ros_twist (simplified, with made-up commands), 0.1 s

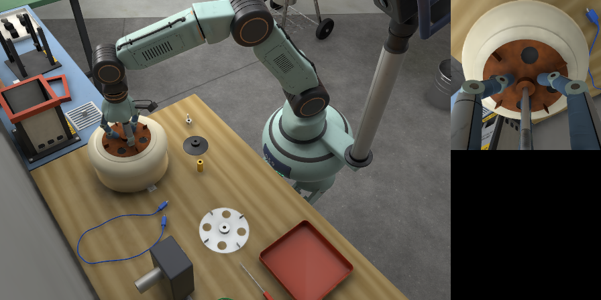R 493 -188 139, 0 0 -100, 92 39 0, 41, tips 0 -28 146, 25 14 146, -24 14 147. Base. Camera 720 540 955, -41 -49 -77, -80 60 4

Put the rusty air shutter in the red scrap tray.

twist: {linear: {x: 0.000, y: 0.000, z: 0.000}, angular: {x: 0.00, y: 0.00, z: 0.00}}
gripper: {position: 0.039}
thumb: {thumb_x: 0.000, thumb_y: 0.025, thumb_z: 0.002}
index: {index_x: -0.021, index_y: -0.010, index_z: 0.000}
middle: {middle_x: 0.021, middle_y: -0.015, middle_z: -0.001}
cmd_vel: {linear: {x: 0.000, y: 0.000}, angular: {z: 0.00}}
